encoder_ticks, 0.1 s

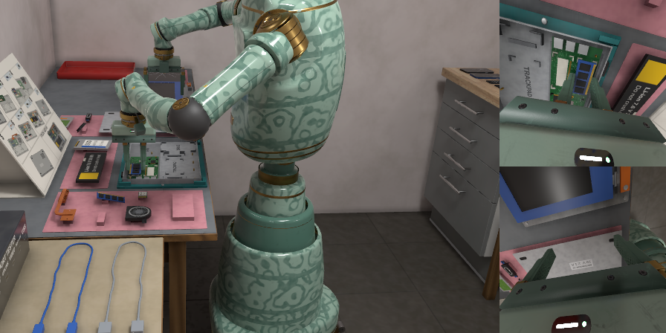R joints 38 79 -45 127 105 -102 -13, 349 -365 891, -1 -1 -100, -100 1 1, 110. L joints 63 36 -76 107 98 -111 13, 428 147 833, 0 0 -100, 100 -1 0, 29. Torso joints 318. Base. Camera 343 1557 1446, -15 -91 -40, -99 14 5
2479,2945,1531,3491,3242,884,1897,110,2769,2461,1181,3270,3158,791,2195,29,318,0,0,2048

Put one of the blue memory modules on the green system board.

2479,2945,1531,3491,3242,884,1897,110,2752,2455,1193,3262,3147,787,2189,26,318,0,0,2048
